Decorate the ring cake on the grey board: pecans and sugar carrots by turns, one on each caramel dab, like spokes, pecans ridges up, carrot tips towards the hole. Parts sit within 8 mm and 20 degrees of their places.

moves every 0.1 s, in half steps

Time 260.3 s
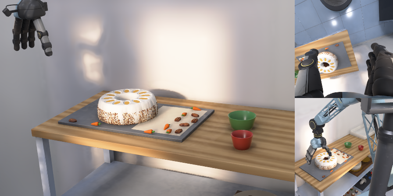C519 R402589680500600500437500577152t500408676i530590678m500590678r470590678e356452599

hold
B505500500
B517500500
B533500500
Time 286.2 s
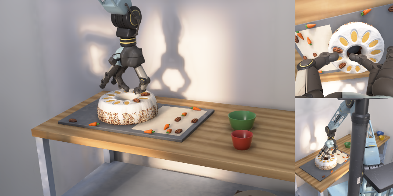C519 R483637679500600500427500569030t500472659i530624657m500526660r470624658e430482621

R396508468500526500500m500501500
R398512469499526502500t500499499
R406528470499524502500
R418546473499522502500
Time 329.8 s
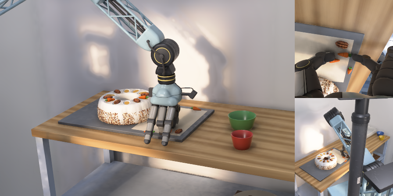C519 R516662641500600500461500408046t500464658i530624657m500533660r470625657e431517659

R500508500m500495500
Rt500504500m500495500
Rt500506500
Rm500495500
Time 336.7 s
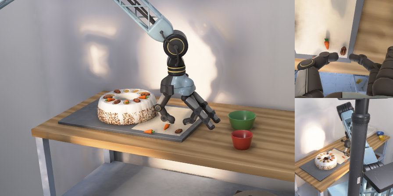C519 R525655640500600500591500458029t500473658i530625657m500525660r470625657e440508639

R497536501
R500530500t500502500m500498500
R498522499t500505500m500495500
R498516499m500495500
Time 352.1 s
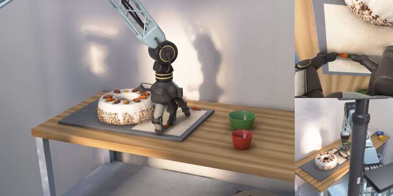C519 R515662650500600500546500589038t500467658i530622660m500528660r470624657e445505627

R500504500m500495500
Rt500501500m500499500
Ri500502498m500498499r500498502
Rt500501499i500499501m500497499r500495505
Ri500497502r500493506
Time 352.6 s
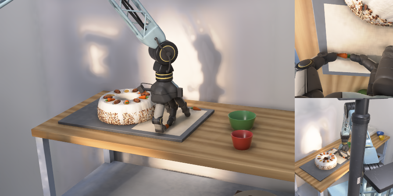C519 R515662650500600500546500589035t500468658i530621660m500527659r470623658e445505627

Ri500497503r500492506
R500498500r500495504
R498490499i500494504r500493505
R497468501500498500500t500503499i500496503r500492505
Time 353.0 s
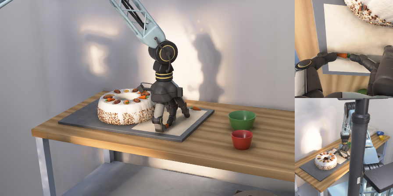C519 R515662650500600500546500589035t500468658i530618663m500526659r470617663e444504627

R498444506i500496503r500494504
R491424516500496500500i500495503r500497502
R484416528500494500500
R474420545500488500500
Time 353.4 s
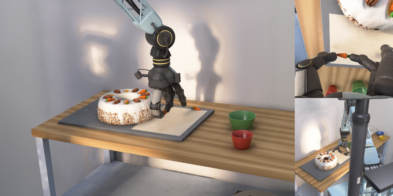C519 R513648654501600501543499590035t500468658i530611667m500527660r470611667e438495626

R465434561499484502500
R456456577499480502500
R449474587499478502500
R446486590500478500500
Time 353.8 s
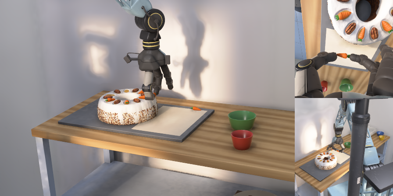C519 R504637669500600500530500595035t500468658i530610668m500527660r470611667e430488631

R447492592500478500500
R447496592500476500500e470500548
R447498592500476500500e472504549
R447498592500476500500
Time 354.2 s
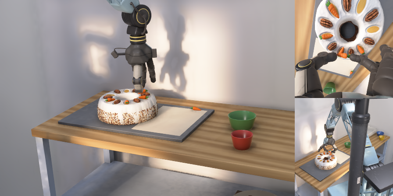C519 R493636688500600500513500599035t500468658i530610668m500527660r470611667e424488640

R447498592500478500500
R450498585500480500500
R457500575502482501500
R469500552502486501500
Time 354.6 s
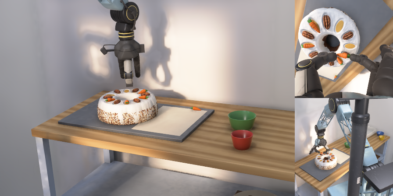C519 R483636706500600500498500600035t500468658i530610668m500527660r470611667e420489648

R482500531500490500500
R491498516
hold
hold
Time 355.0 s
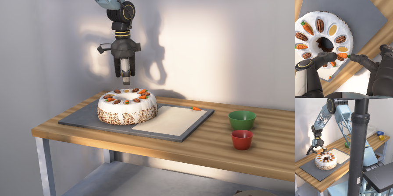C519 R480636710500600500494500600035t500468658i530610668m500527660r470611667e418490650

R501500498
R500504500
R499516497500492500500
R499530497500486500500
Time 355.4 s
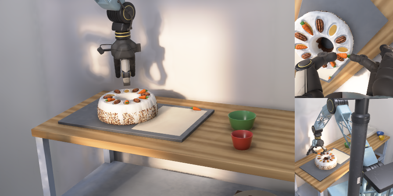C519 R480637710500600500492500600035t500468658i530610668m500527660r470611667e419491650

R499534497500488500500
R498530499t500502499
R499520497t500501500m500499500
R501512498t500499500m500501500
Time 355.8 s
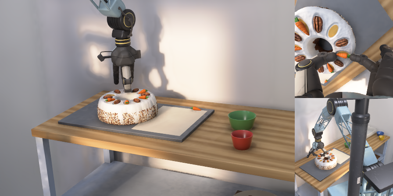C519 R480643710500600500486500599035t500468658i530610668m500527660r470611667e421494651

hold
Rt500499500m500501500
Rt500498500m500502500
Rt500496500i500505497m500505500r500505497
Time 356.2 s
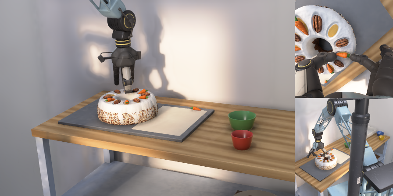C519 R480644710500600500486500599037t500467658i530610668m500528660r470611667e422494651

Rt500497500i500510493r500509493
Ri500511492r500510492
Ri500509493r500508493
R500494500r500506495
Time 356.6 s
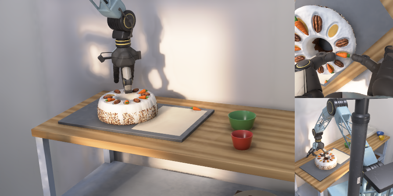C519 R480644710500600500486500599044t500465658i530621660m500532660r470621660e422494651

R503486499500498500500t500498500i500503497m500502500
R517478496500492500500
R534476491500486500500t500499500
R559484484500476500500i500501499
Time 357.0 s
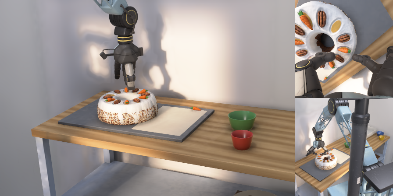C519 R483640709500600500481500598047t500464658i530624657m500534660r470624657e423493649

R579494480500468500500
R591502476500462500500r500501500
R594506475502460501500
R594506475502460501500
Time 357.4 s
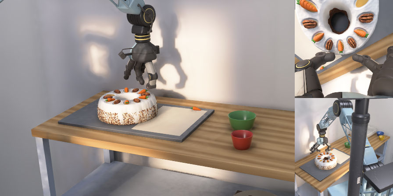C519 R501640705500600500456500590047t500464658i530624657m500534660r470625656e434501642

R596506474500460500500
R595506476501460498500
R595506476501460498500
R594506473501460498500
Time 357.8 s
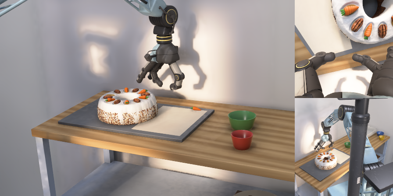C519 R521641700500600500432500573047t500464658i530624657m500534660r470625657e445513636

R594510473501462498500
R590516478501462498500
R586524478501466498500
R565542485501472498500
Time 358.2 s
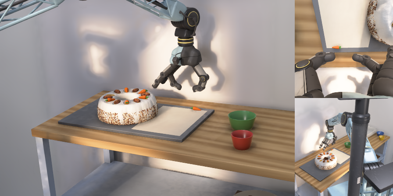C519 R540644695499600500414499551047t500464658i530624657m500534660r470625657e454530633

R545556487501482498500
R521552496501490498500
R506538501
R499518502
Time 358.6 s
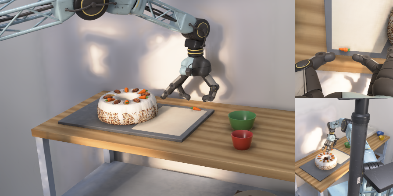C519 R546654693499600500410499543047t500464658i530624657m500534660r470625657e457543633

hold
hold
hold
R500516500
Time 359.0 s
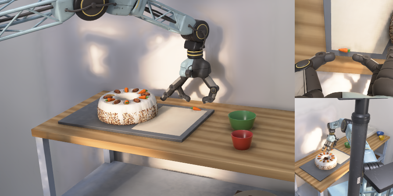C519 R546654693500600500410500543047t500464658i530624657m500534660r470625657e457543633

R500530500
R499538502
R501530503t500501500m500499500
R500522500t500504500m500495500
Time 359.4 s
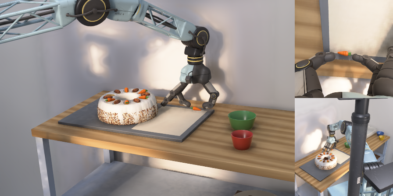C519 R546661693500600500410500543047t500464658i530624657m500534660r470625657e457548634

R501514498
Rm500495500
R498504499t500504500m500495500
Rt500506500m500495500
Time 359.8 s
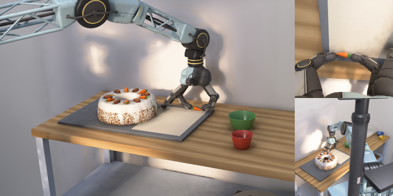C519 R547662693500600500410500543038t500467658i530624657m500528660r470625657e458549634

Rm500495500
Rt500500499m500499500
Rt500501499i500497503m500497499r500497502
Ri500495505r500495505
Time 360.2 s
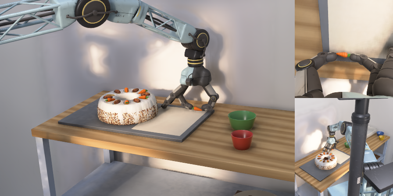C519 R547662693500600500410500543035t500468658i530624657m500527660r470624658e458549634

Ri500493506m500497499r500493506
Rt500502500i500493506r500492506
R497498501i500496503
R500488500i500495504r500494504
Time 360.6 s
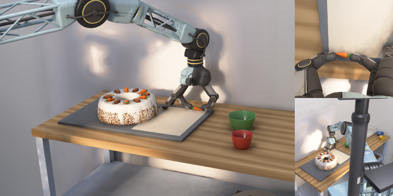C519 R546662693500600500410500543035t500468658i530619662m500526659r470617663e458549634

R501466498t500503499r500493505
R498440499i500496503
R488416502
R474410504
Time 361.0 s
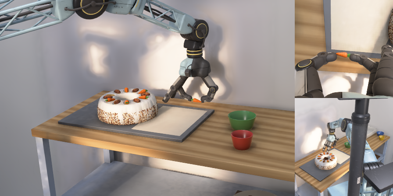C519 R546651693500600500410500543035t500468658i530614666m500526659r470611667e456540633

R452420505
R429436508
R408458510
R397476512
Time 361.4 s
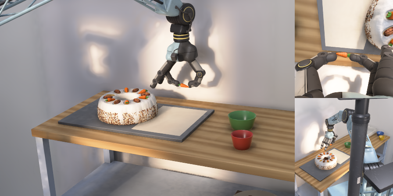C519 R532638695501600501410500543035t500468658i530613666m500526659r470611668e450518630

R390490511
R388494512
R389496510
R389496510
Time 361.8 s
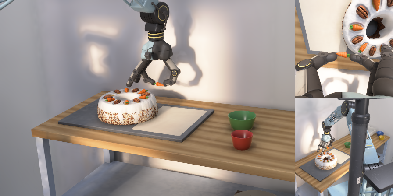C519 R509636697501600501410501544035t500468658i530613666m500526659r470611668e441501630

R388498512
R390498513499498502500
R390498513e450454520
R390498511
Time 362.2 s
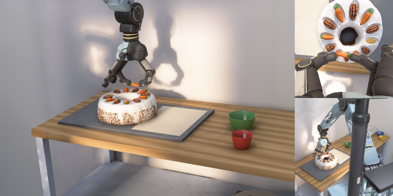C519 R485636699501600500410501543035t500468658i530613666m500526659r470611668e430490633

R398498510
R409498508
R435498504
R459498504
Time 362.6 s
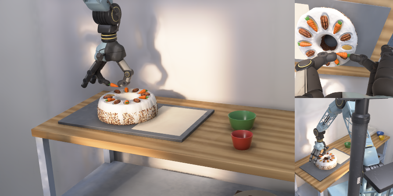C519 R466636701501600500410501543035t500468658i530613666m500526659r470611668e421482636

R482500501
hold
R502500501499500502500
hold
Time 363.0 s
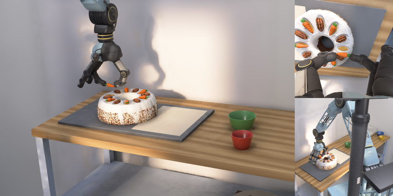C519 R464636701500600500410500543035t500468658i530613666m500526659r470611668e421482636

R500500500
R498502499
R498516499500498500500
R500530500
